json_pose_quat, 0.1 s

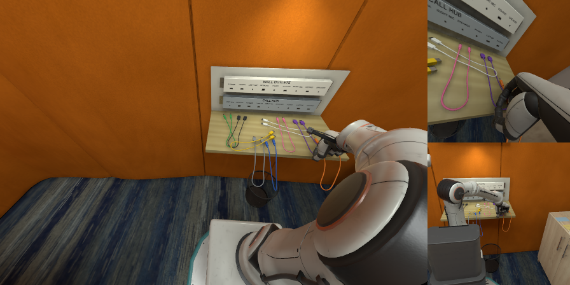R 455 -289 877, 5 1 -100, 82 -58 3, 0, tips 25 57 155, 27 76 157, 9 62 94, -14 57 83, -30 58 75. Base. Camera 19 161 1418, 67 4 -74, 7 -100 0
{"arm": {"position": [0.455, -0.289, 0.877], "rotation": [0.007, 0.887, 0.461, 0.023], "gripper": 0.000, "thumb": [0.025, 0.057, 0.155], "index": [0.027, 0.076, 0.157], "middle": [0.009, 0.062, 0.094], "ring": [-0.014, 0.057, 0.083], "little": [-0.030, 0.058, 0.075]}, "base": [0.000, 0.000, 0.000]}

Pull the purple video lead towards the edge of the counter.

{"arm": {"position": [0.454, -0.288, 0.875], "rotation": [0.005, 0.887, 0.461, 0.021], "thumb": [0.026, 0.066, 0.150], "index": [0.028, 0.066, 0.152], "middle": [0.009, 0.063, 0.090], "ring": [-0.014, 0.059, 0.081], "little": [-0.030, 0.058, 0.073]}, "base": [0.000, 0.000, 0.001]}
